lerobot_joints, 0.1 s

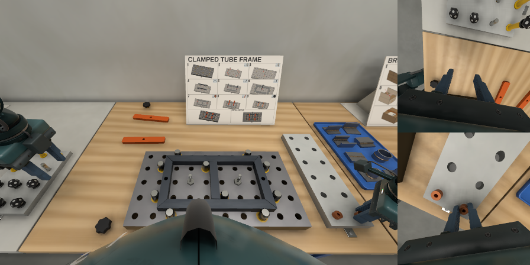R joints 73 105 -97 125 -101 68 -23, 255 -450 888, 0 0 -100, 70 -71 0, 19. L joints 77 89 -75 122 -90 91 120, 340 392 994, 1 0 -100, 100 -5 1, 48. Torso joints 421. Base. Head 0 45. Camera 111 0 1352, 71 0 -71, 0 -100 0
{"right_j1.pos": 72.6, "right_j2.pos": 105.2, "right_j3.pos": -97.2, "right_j4.pos": 125.0, "right_j5.pos": -100.5, "right_j6.pos": 67.7, "right_j7.pos": -23.1, "right_grip.pos": 17, "left_j1.pos": 76.8, "left_j2.pos": 88.8, "left_j3.pos": -75.4, "left_j4.pos": 121.9, "left_j5.pos": -89.8, "left_j6.pos": 91.0, "left_j7.pos": 120.3, "left_grip.pos": 44, "t1.pos": 421.3, "forward.pos": 0.0, "left.pos": 0.0, "turn_left.pos": 0.0, "pan.pos": 0.0, "tilt.pos": 45.0}

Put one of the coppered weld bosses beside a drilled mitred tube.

{"right_j1.pos": 73.0, "right_j2.pos": 105.9, "right_j3.pos": -96.0, "right_j4.pos": 125.6, "right_j5.pos": -99.6, "right_j6.pos": 69.1, "right_j7.pos": -23.5, "right_grip.pos": 0, "left_j1.pos": 76.8, "left_j2.pos": 88.8, "left_j3.pos": -75.5, "left_j4.pos": 121.9, "left_j5.pos": -89.8, "left_j6.pos": 91.0, "left_j7.pos": 120.3, "left_grip.pos": 44, "t1.pos": 421.4, "forward.pos": 0.0, "left.pos": 0.0, "turn_left.pos": 0.0, "pan.pos": -0.1, "tilt.pos": 45.0}
